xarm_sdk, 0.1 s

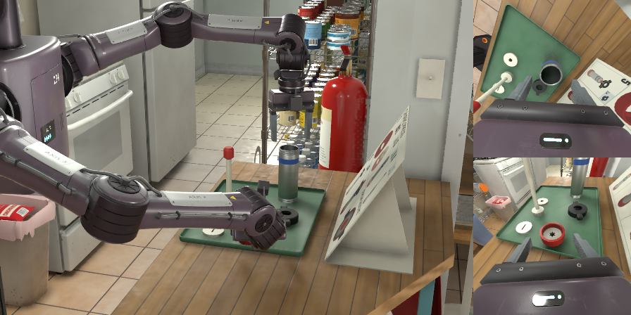R 547 109 60, -14 88 -45, 99 16 0, 85. L 621 408 190, 1 -1 -100, 95 31 1, 80. Base. Camera 627 -1221 729, -9 93 -35, 100 9 0
right.set_servo_cartesian([546.7, 109.3, 60.5, 180.0, -63.2, 99.1])
right.set_gripper_position(657)
left.set_servo_cartesian([620.6, 408.0, 189.8, 179.6, 0.7, 107.9])
left.set_gripper_position(618)
base.move(0.0, 0.0, 0.0)

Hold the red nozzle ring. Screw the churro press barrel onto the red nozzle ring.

right.set_servo_cartesian([544.1, 118.0, 57.7, 180.0, -63.7, 99.0])
left.set_servo_cartesian([620.8, 412.8, 183.6, 180.0, 0.3, 109.1])
